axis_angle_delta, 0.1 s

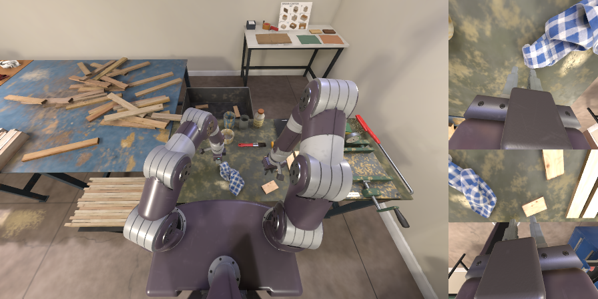R 334 -230 979, 0 1 -100, 19 -98 -1, 28. L 461 35 871, 1 0 -100, -100 -1 -1, 24. Base. Head 0 57. Camera 13 -1 1689, 54 0 -84, 0 -100 0

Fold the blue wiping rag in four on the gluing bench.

right position: 0.0 0.0 0.0
left position: -0.2 1.1 -0.7
base: 0.0 0.0 0.0
